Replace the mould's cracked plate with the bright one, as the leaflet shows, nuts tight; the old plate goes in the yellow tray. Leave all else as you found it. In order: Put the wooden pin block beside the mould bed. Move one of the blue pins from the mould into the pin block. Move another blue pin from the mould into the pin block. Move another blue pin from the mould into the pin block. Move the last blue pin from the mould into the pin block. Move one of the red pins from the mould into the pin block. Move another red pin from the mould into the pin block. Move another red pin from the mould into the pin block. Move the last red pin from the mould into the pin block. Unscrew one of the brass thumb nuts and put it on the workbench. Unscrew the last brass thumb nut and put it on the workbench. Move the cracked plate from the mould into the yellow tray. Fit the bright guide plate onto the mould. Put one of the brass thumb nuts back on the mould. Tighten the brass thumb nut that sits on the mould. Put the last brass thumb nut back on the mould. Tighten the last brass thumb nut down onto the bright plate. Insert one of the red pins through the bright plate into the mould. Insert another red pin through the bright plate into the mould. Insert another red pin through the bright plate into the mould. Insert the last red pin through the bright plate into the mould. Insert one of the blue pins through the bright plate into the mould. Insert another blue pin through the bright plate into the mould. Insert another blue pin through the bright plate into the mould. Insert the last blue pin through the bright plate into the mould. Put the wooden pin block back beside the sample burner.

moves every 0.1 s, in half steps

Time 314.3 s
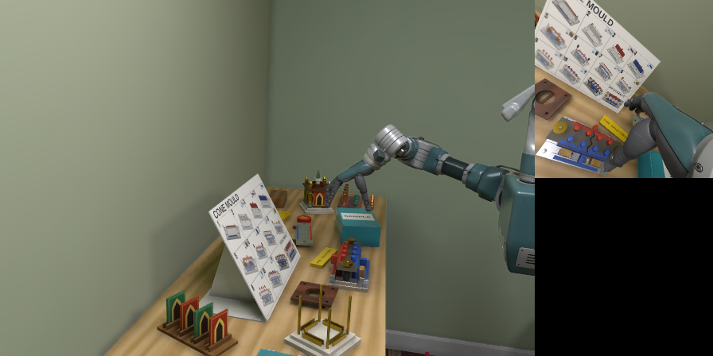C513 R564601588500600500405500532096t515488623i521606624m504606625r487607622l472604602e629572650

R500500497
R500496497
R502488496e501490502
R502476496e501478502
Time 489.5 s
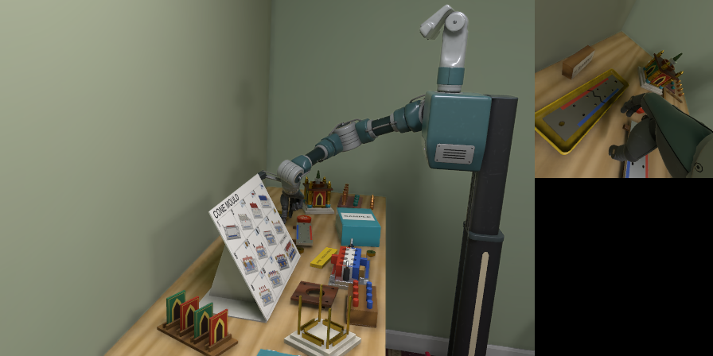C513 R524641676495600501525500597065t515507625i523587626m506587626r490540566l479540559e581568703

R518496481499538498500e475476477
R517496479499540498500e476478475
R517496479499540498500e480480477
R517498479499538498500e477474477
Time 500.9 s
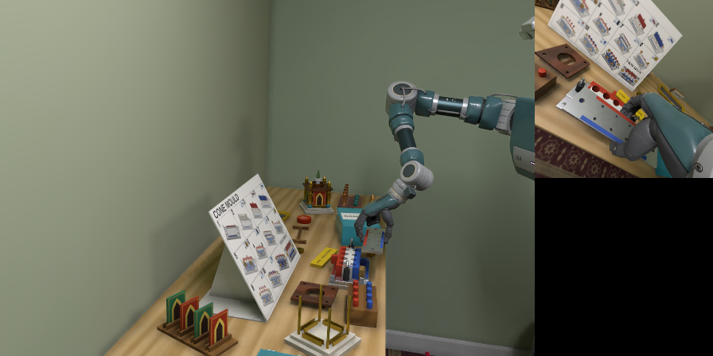C513 R587626587500600500403500523051t517513624i524579625m507579626r490543556l478542551e614529649

B491504505
hold
Rt500517497
hold
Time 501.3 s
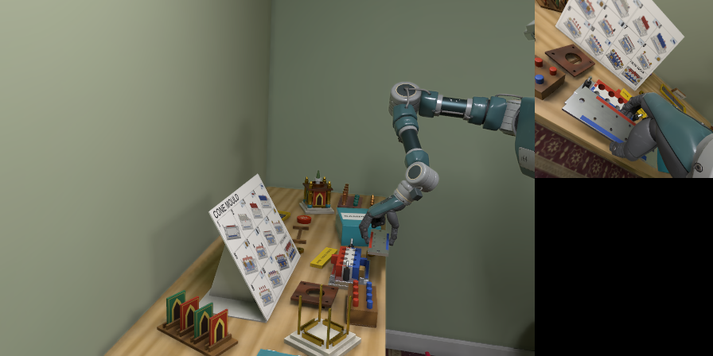C513 R588626586501600500403501523051t516513624i524579625m507579626r490543556l478542551e615529648

hold
hold
hold
hold
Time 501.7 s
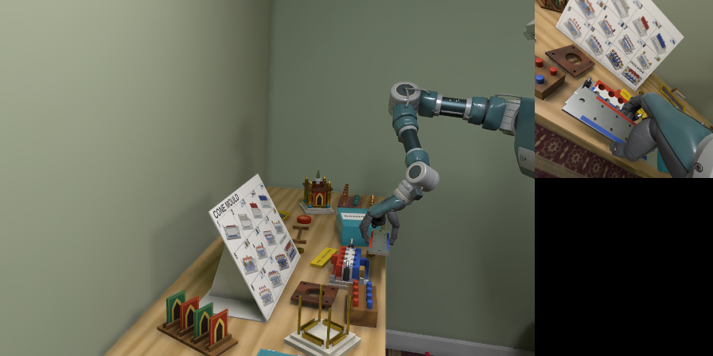C513 R589626586500600500403500523051t516513624i524579625m507579626r490543556l478542551e615529648

hold
R490498497
R475498494
R453498491
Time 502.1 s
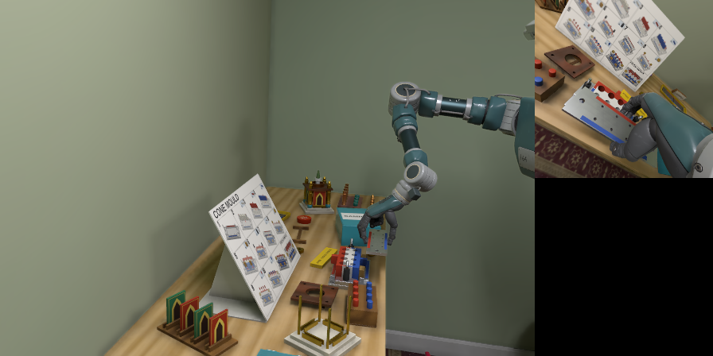C513 R586626585501600500403501523051t516513624i524579625m507579626r490543556l478542551e615529647

R436498489501498502500
R430496488
R433496488
R450496490
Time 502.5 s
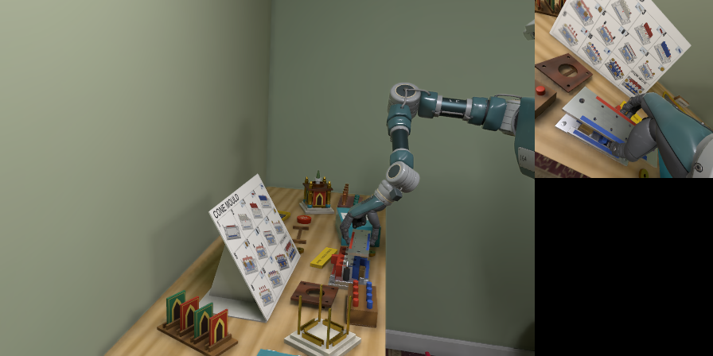C513 R572626583500600500402500522051t516513624i524579625m507579626r490543556l478542551e614530644

R468498494e498516497
R488498497
R497498500
hold
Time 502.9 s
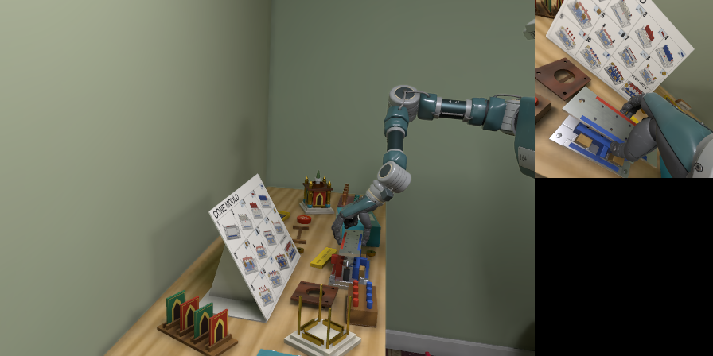C513 R568626583500600500402500522051t516513624i524579625m507579626r490543556l478542551e614532643

hold
R501506502501498502500
R499514506
R499518508503500500500
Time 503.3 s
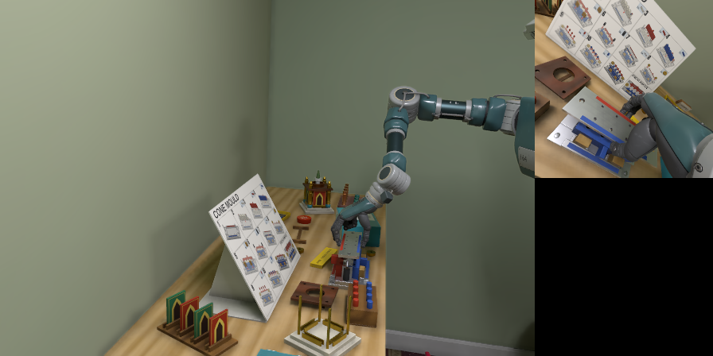C513 R567628584500600501402499521051t516513624i524579625m507579626r490543556l478542551e614533644

R499514506
R501508502503500500500
hold
R502498499501500502500
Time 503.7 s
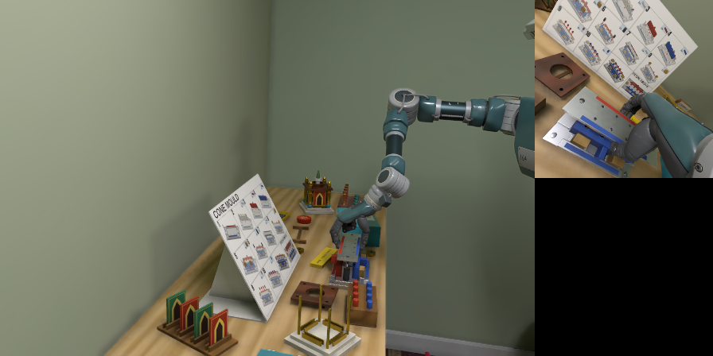C513 R567630584500600502402499521051t516513624i524579625m507579626r490543556l478542551e614534643

hold
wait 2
R503500498
R504502499
R504504499
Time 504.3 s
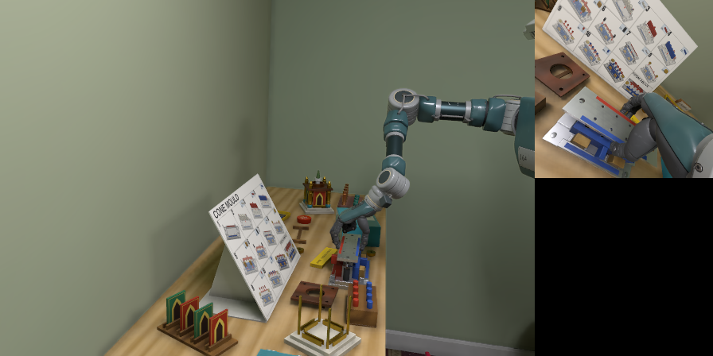C513 R567631584499600502402499521051t516513624i524579625m507579626r490543556l478542551e614534643

R504508499
R503510498
R502510499
R502508499
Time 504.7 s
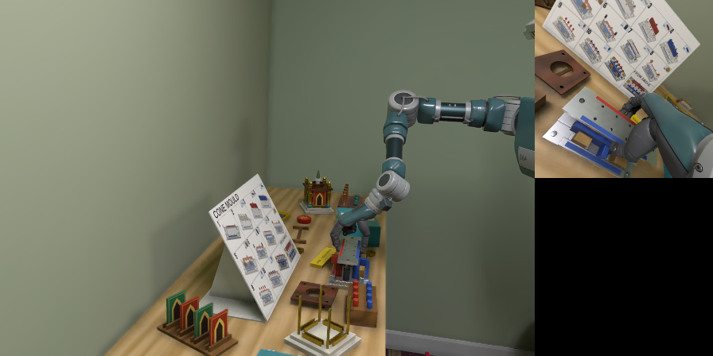C513 R567633585499600502402499521051t516513624i524579625m507579626r490543556l478542551e614536643

R502510499
R503510498
R503510498
R503508498
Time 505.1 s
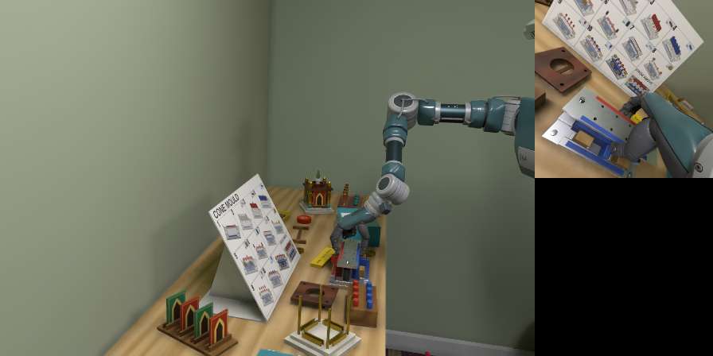C513 R567635585499600502402499521051t516513624i524579625m507579626r490543556l478542551e613538642

R502508499
hold
R502498499
hold
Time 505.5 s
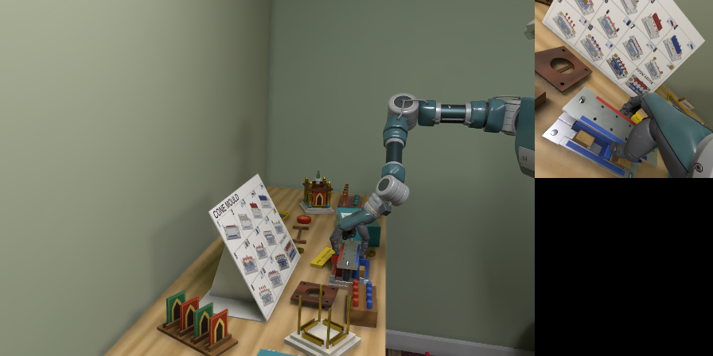C513 R567636584499600502402499521051t516513624i524579625m507579626r490543556l478542551e613538642

hold
hold
hold
hold
Rt500509499i500496499m500496499
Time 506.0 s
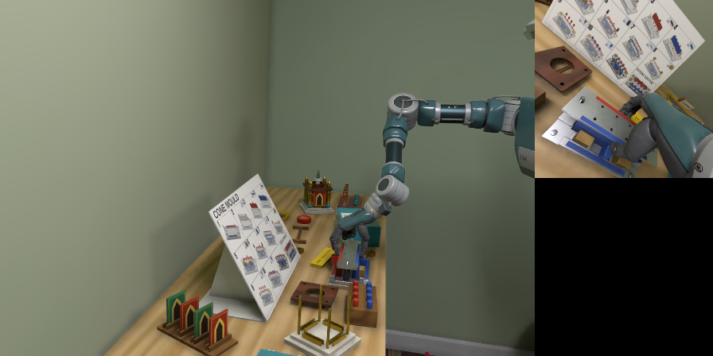C513 R567636585499600502402499521051t516513624i524579625m507579626r490543556l478542551e613538642

Rt500499500i500499500m500499500
R502496499i500501500m500501500
Rt500499500i500502500m500502500
Rt500499500i500503500m500503500
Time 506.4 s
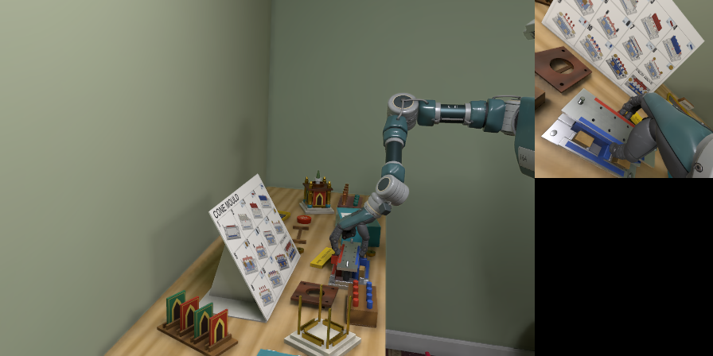C513 R567636585499600502402499521055t516511624i524580625m507580626r490543556l478542551e613538642

Rt500498500i500503500m500503500
Rt500496500i500504500m500505500r500498504l500498503
Rt499498500l500499503
Rr500498507l501498506
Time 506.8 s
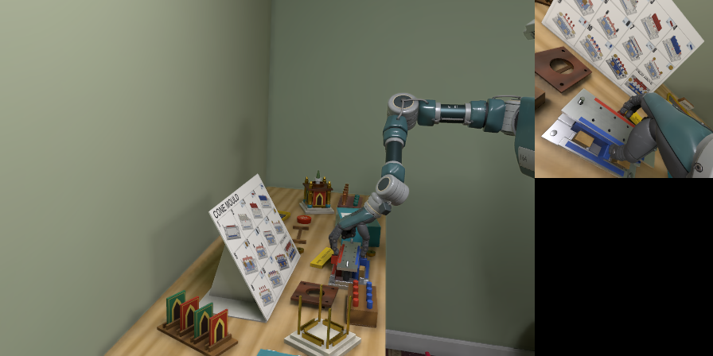C513 R567636585499600502402499521062t516508624i524585625m507585626r490541559l478541553e613538642

Rr500500504l500499503
Rr500500504l500500503
Rl500500502
Rr500500502
Rr500500502
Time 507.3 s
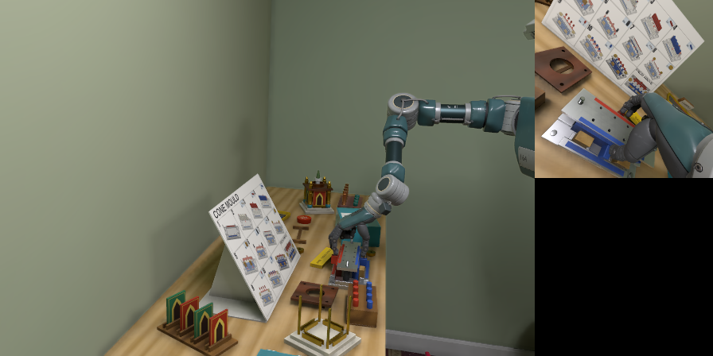C513 R567636585499600502402499521063t515508624i524585625m507586626r490541565l478540558e613538642

Rl501500501
R503496498t500504500i500496500m500497499r500499501l501499501
R503484498t500510500i500491500m500491499
R498470501t500503500i500496500m500495500
R480468523t500506500i499498500m500498500r500500499
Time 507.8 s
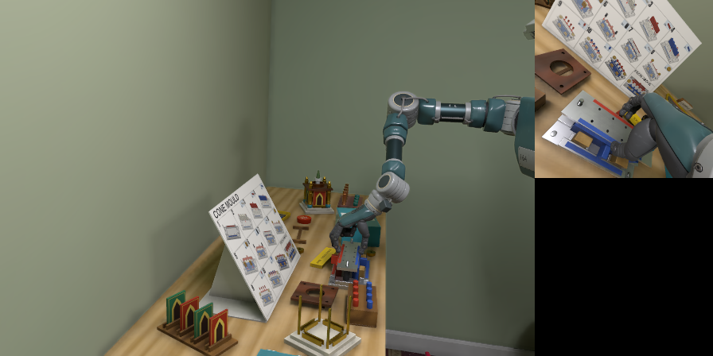C513 R567633585499600502402499521050t515514624i524579625m507579625r490540566l479539559e614536643

R460476546t500501500i500498500m500498500r500500501e515500546
R442494569499500498500t500504500i500495500m500495500r500500501e519524558
R434508578t500504500e519526551
R429514582t500504500i500497500m500496500e513516533
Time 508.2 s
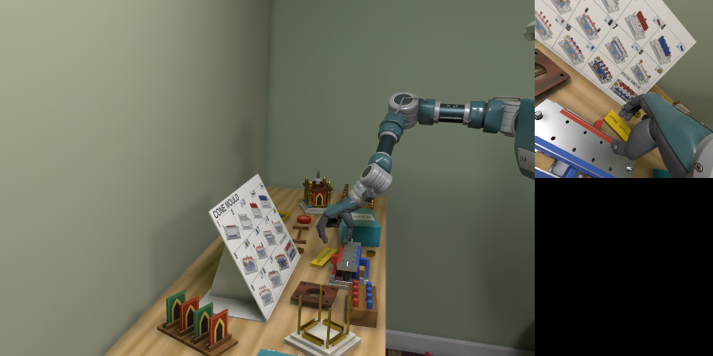C513 R556631598500600502402500521043t515517624i524575625m507576625r490540567l479539559e617538653

R431516578498500501500t500504500i500498500r500500499
R431514578t500509499i499495500m500495499r500500497l500501498e514528525
R432516579498500501500t500499500i500499500m500499500r500500499l500501500e509536518
R440528573t500498500i500501500m500501500r500500501l500500501
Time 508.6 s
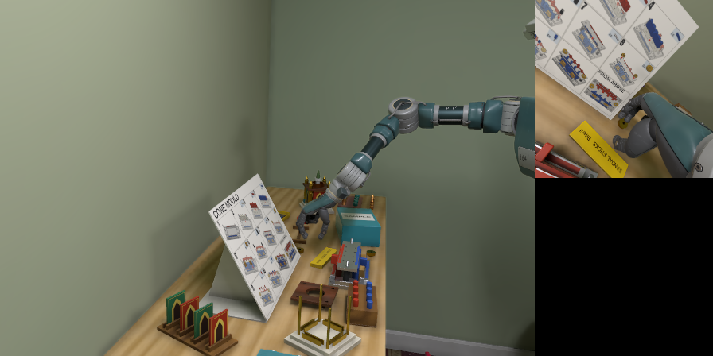C513 R541634614500600500402500521033t515524624i523571625m507571625r490540565l479539558e619543657

R453540556
R473538531
R491534512500500500500
R501518502
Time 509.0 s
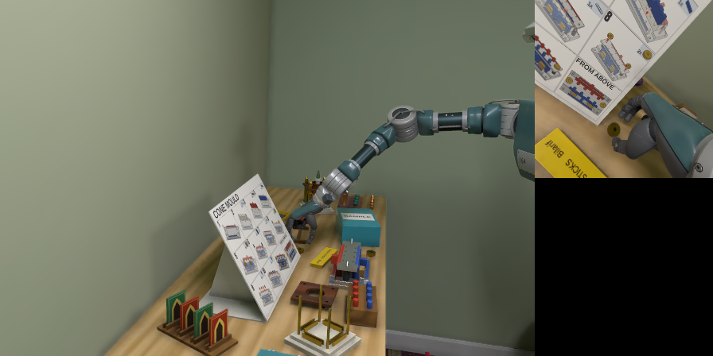C513 R534643623501600500402501521038t515520624i524573625m507574625r490540566l479539560e619550655

R503506498
hold
hold
hold
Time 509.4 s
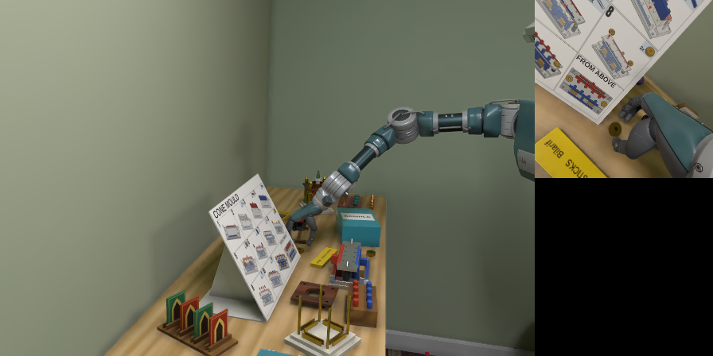C513 R534644622500600500402500521038t515520624i524573625m507574625r490540566l479539560e619550655

Re508518507
Re513534513
Re513540513
Re514540512
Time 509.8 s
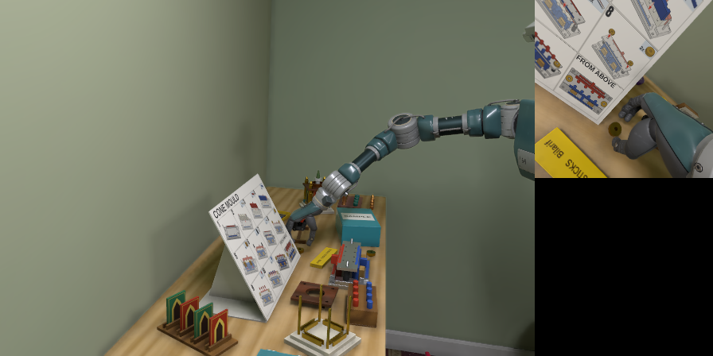C513 R534643623501600500402501521038t515520624i524573625m507574625r490540566l479539560e621555657

R502498496e513542507
Re515540506
Re516542505
Re514540502
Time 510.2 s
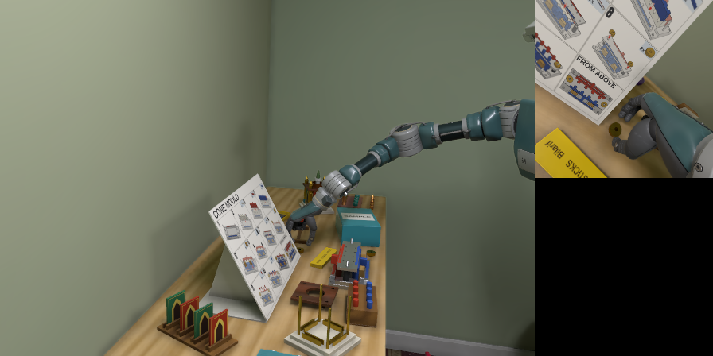C513 R534643622501600500402501521038t515520624i524573625m507574625r490540566l479539560e624563659

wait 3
R502498499
hold
hold
R502506499
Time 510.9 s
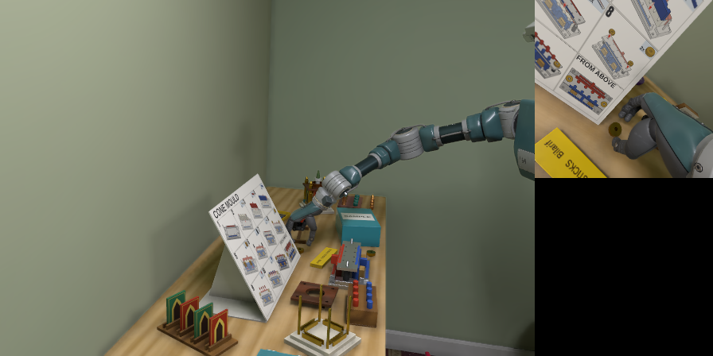C513 R534644623501600500402501521038t515520624i524573625m507574625r490540566l479539560e625566659

R503516500501498502500
R504526499
R504526499t500501500i500499500m500499500
R503520498t500504500i500495500m500496500
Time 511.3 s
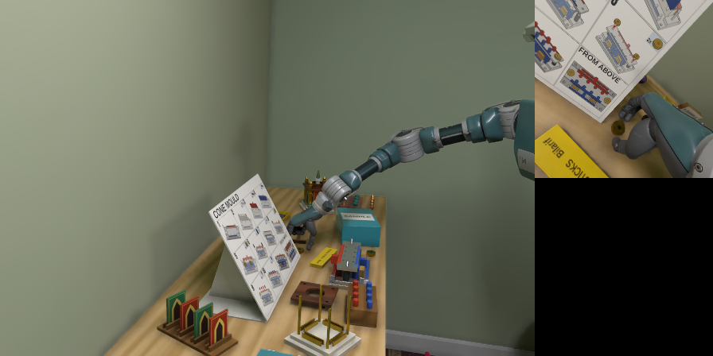C513 R534648623500600500402500520038t515520624i524573625m507573625r490540566l479539560e625568658

R502512499
Rt500504500i500495500m500496500
Rt500503500i500495500m500496500
Rt500503500i500495500m500496500
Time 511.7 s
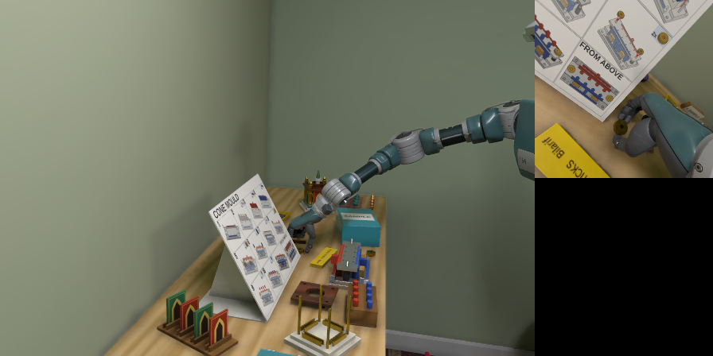C513 R534650623500600500402500520027t515525624i524566625m507567625r490540566l479539560e625569657

Rt500503500i500495500m500496500
Rt500499500i500501500m500496500
Ri500501500m500495500
Rt500502500i500497500m499500500
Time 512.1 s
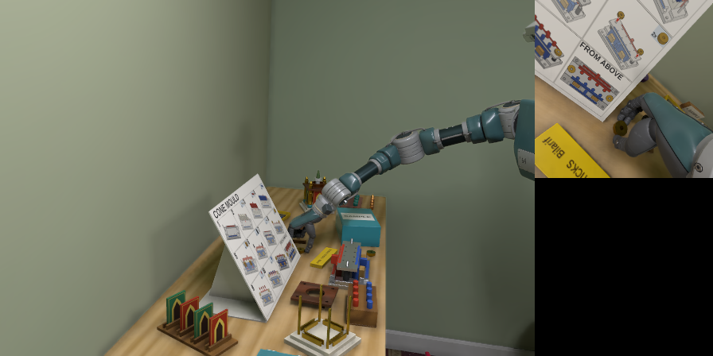C513 R534650623500600500402500520026t515524624i524566626m507564625r490540566l479539560e625569657

Rt500509499i499494499m500499499r500500498l500500499
Rt500510498m500499499r500500497l501500497
Rm500497499r500500497
Rt501509498i500495499r500500497l501501497
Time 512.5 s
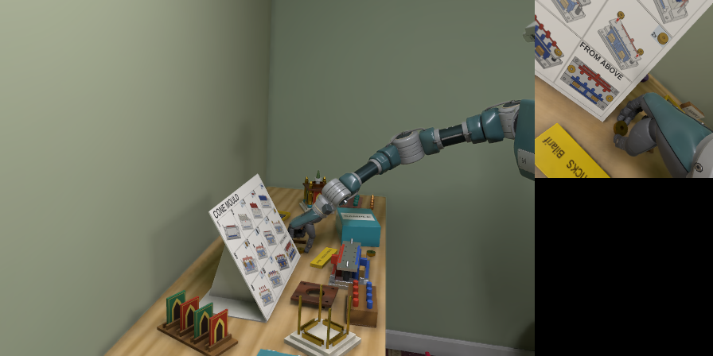C513 R534650623500600500402500520023t515526624i523564626m506565625r490540564l479539557e625569657

Rr500500497
R503484498i499495498m500496498r500500497l500500498
R503466498i499495498r500500497l500500498
R502434493t502511498i499494498m500495498l500500498
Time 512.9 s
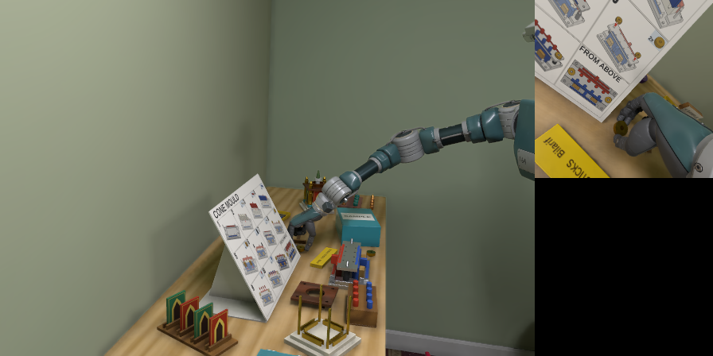C513 R534647623500600500402500520022t515526624i524563625m506564625r490540560l479540554e625567659

R507412487500496500500r500501497l500501498e502466526
R517402467500486500500i499493499l500501498e503464528
R527406447500478500500t501513497i499493498m499494498
R536426425500470500500i499492498r499501499l500501499
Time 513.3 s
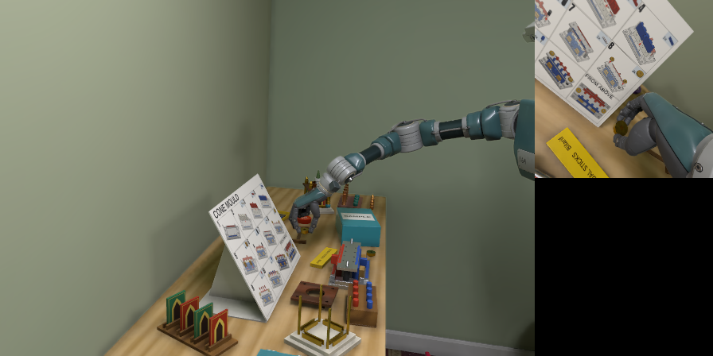C513 R537629617499600500401499512022t515527624i524563626m506564625r490541557l479541552e626560664

R542452410500464500500l500501499
R545478405499460498500r500501499
R546490402499460498500
R546496402500460500500
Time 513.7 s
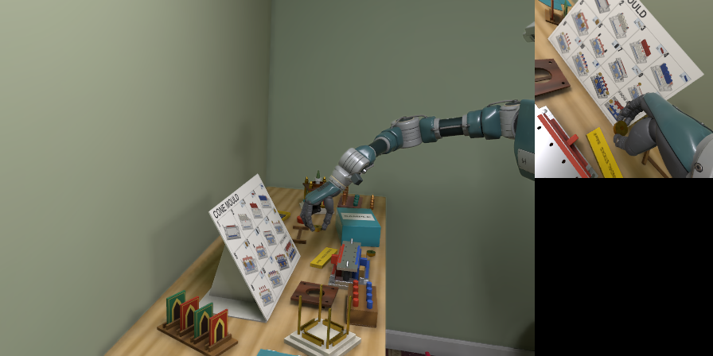C513 R545622598500600500401500485022t515527624i524563626m506564625r490542556l478542551e625557664

R547498401500460500500r500501499
R547500404500460500500
R547500404500460500500
R544500406500462500500
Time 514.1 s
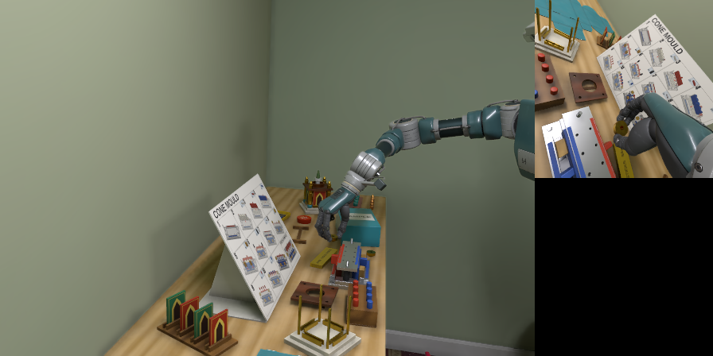C513 R555622578499600500410500457022t515527624i524563626m506564625r490543556l478542551e622558658

R540498411499464498500
R533498432499472498500
R523498455500482500500
R515498476500490500500
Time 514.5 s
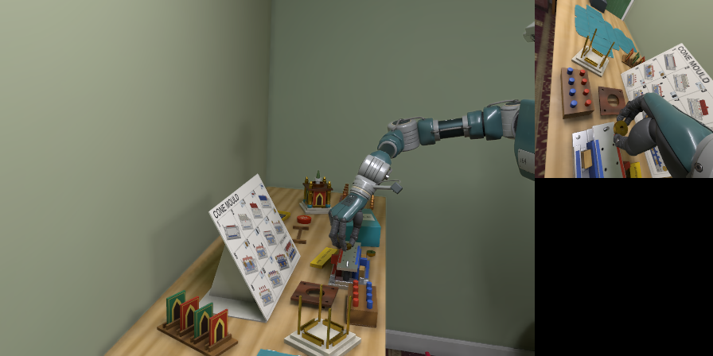C513 R561622564500600500420500440022t515527624i524563626m506564625r490543556l478542551e619558652

R507498490
hold
hold
R504516495
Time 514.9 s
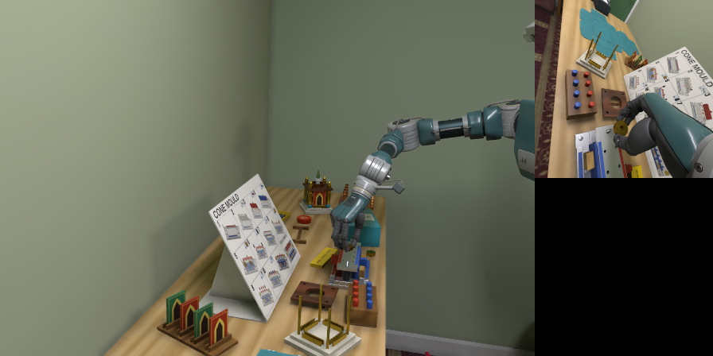C513 R562622563500600500422500438022t515527624i524563626m506564625r490543556l478542551e619558651

R506530491
R507534492
R505524496
R503514498
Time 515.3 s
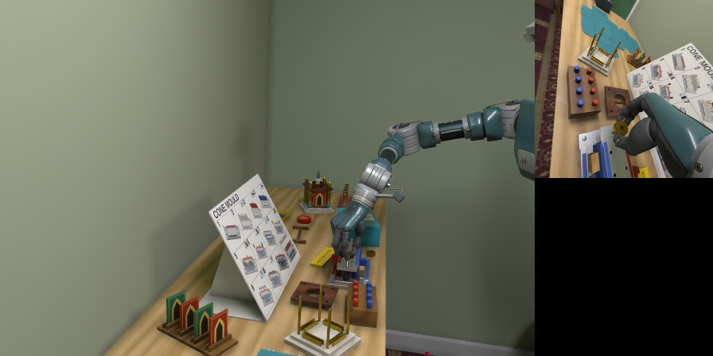C513 R562628562500600500421500438022t515527624i524563626m506564625r490543556l478542551e619561650

R500506497
hold
R502500499t502514497i498493498m501495499
hold
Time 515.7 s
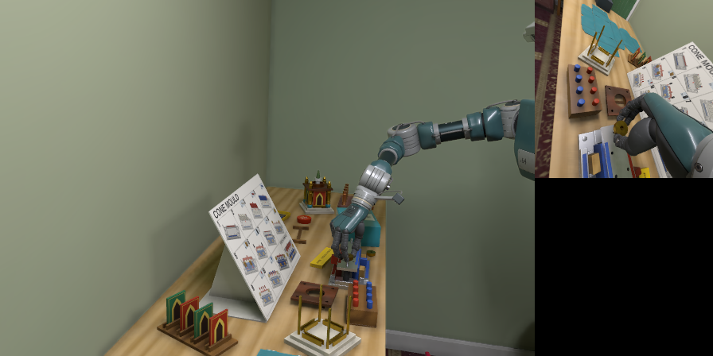C513 R562629562500600500421500438022t515527624i524563626m506564625r490543556l478542551e619561649

hold
hold
R502500499
R502502499
R499504498
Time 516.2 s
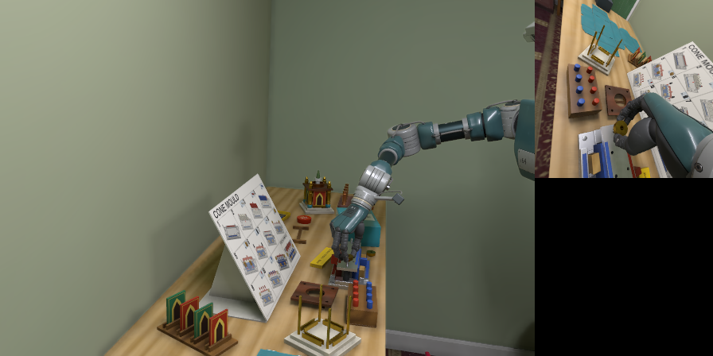C513 R562629562500600500421500438022t515527625i524563626m507564625r490543556l478542551e619562649

R499504498
R500506497
R503510498
R503512498
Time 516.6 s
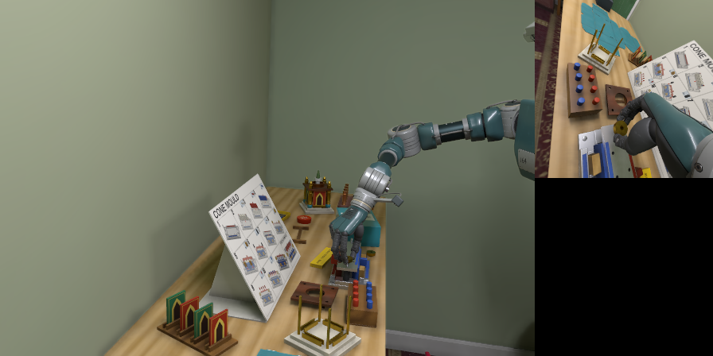C513 R562631562500600500421500438022t515527625i524563626m507564625r490543556l478542551e619562649

R502510499
hold
R502498499
hold
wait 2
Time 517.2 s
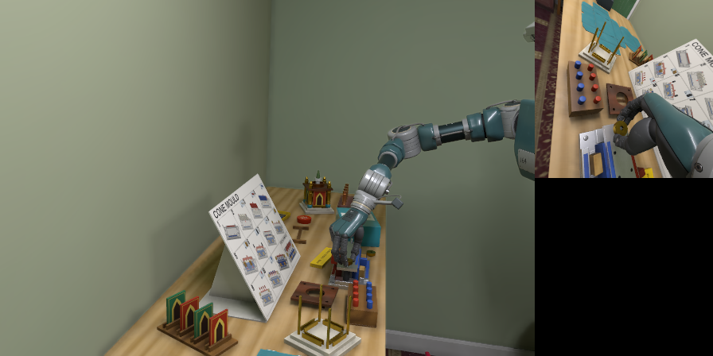C513 R562632562500600500421500438022t515527625i524563626m507564625r490543556l478542551e619563648

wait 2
R502500499500504500500
R502500499500520500500
R502500499501536502500
R503500498501546502500
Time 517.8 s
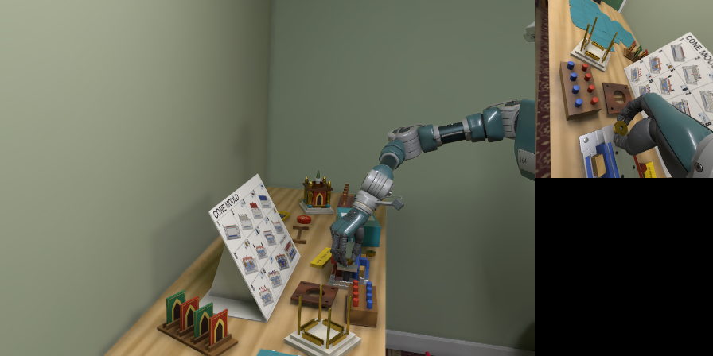C513 R562632562500600500414500449022t515527625i524563626m507564625r490543556l478542551e619565648

R503500498500546500500t502511497i499494498m499496498
R503500498500532500500t501504499i500498499m500499499
R503500498500516500500t500499500i500501500m500501500
R502500499501506502500t500499500i500502500
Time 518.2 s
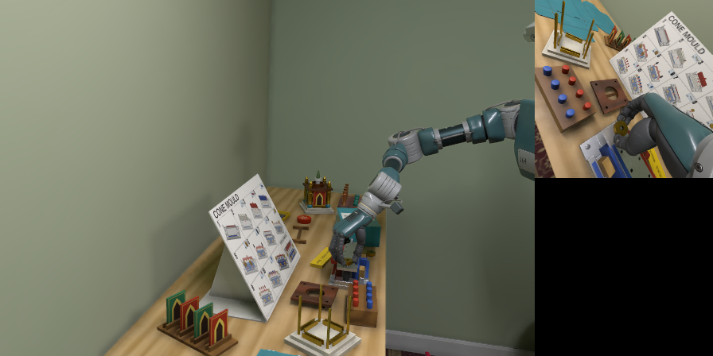C513 R562632562500600500404500470024t515526625i524563626m507565625r490543556l478542551e619567645

Rt500498500i500502500m500502500
Rt501498500i500502500m500502500
R503500498500500500500t501495500i500507500m500506500r500499501l500499501
Rt500496500i500507500m500506500r500497503
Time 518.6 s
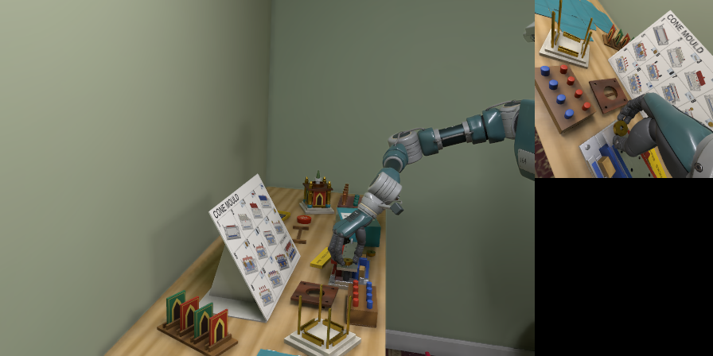C513 R562632562499600500404499471030t515523625i524567626m507568625r490542556l478541551e619567645

Rt500498500r500498506l501498505
Rr500499504l501499504
Rr500500503l501498504
Rr500500502l501499503
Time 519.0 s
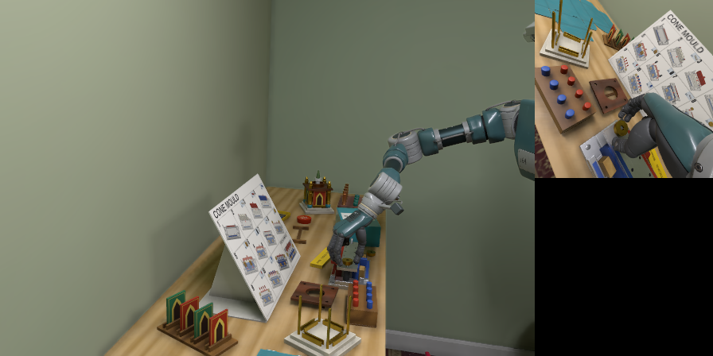C513 R562632562499600500404499471037t515521625i524572626m507573625r490540562l479538557e619567645

Rm499500500r500500502
R502498499t500501500r500500502l500500502
Rr500500502
Rr500500502
R501500494500498500500l500501501
R494502479500484500500r500500501
R484504462502468499500
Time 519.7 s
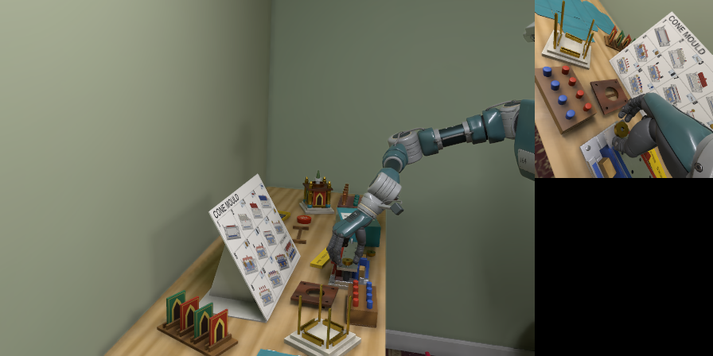C513 R561633560500600500405500467036t515521625i524572626m506573625r490540565l479539559e619567644

R478502459502460499500
R472500466500460500500
R467500487498468501500t499506499
R465498507498476501500t497507499
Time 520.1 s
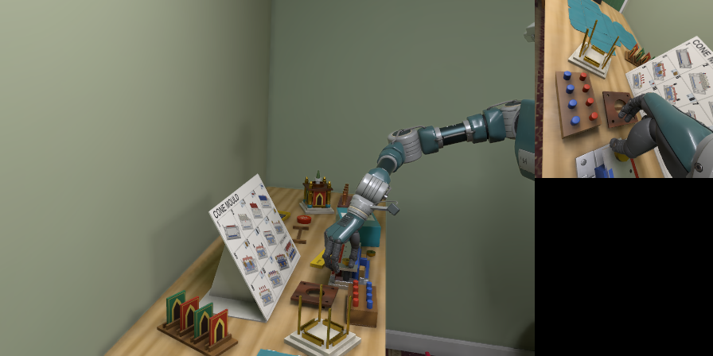C513 R556633553500600500418500443039t519519625i524572626m506573625r490540566l479539559e616564638

R473498531500486500500
R487500545t494502499
R512502546t493498500
R533502533t495494501
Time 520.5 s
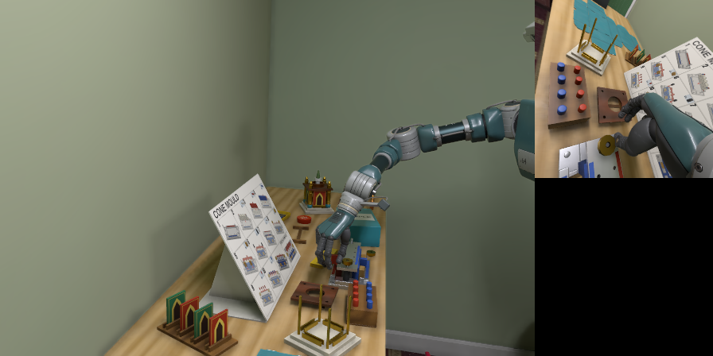C513 R553633560500600500421500438028t514529623i524572626m506573625r490540566l479539559e617563642

R544502512t497492501
R544502489t500492501
R530502470t502495501
R516502458t504497501
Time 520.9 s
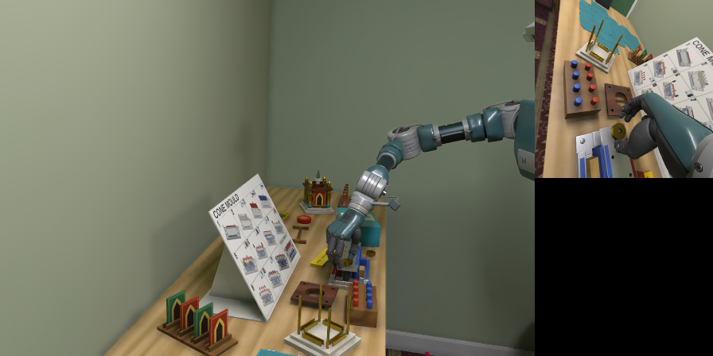C513 R560633560500600500421500439040t509518624i524572626m506573625r490540566l479539559e618564646

R493500458t505501500
R476500465t506506500
R462498486t504510499
R456498508t501512499
